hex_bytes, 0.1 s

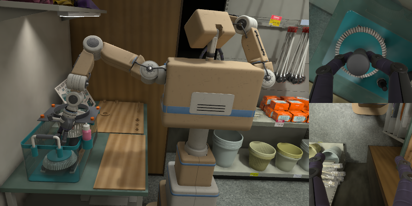R 383 238 1422, 0 100 0, -100 0 -4, 126, tips 0 -74 146, 0 74 147. L -401 587 880, -31 93 -20, -53 1 85, 18, tips 0 16 145, 0 -18 146. Base. Camera 711, 3 37 93, 100 -7 0

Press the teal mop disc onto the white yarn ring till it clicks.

8008008008008008000008008008008008008007F280181B800800800FA3800800800800800800800800800
